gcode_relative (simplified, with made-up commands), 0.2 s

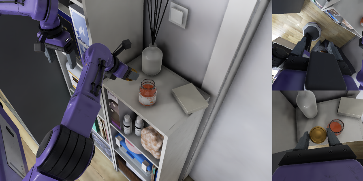R 588 95 138, 62 20 -76, 30 -95 0, 60. L 371 191 212, 0 0 -100, 64 -77 0, 78. Camera 311 -474 772, 31 57 -76, 88 -48 0

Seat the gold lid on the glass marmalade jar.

T1 G91 G1 X-2.5 Y-5.4 Z1.4 A0.2 B0.3 C-0.5 S49.6
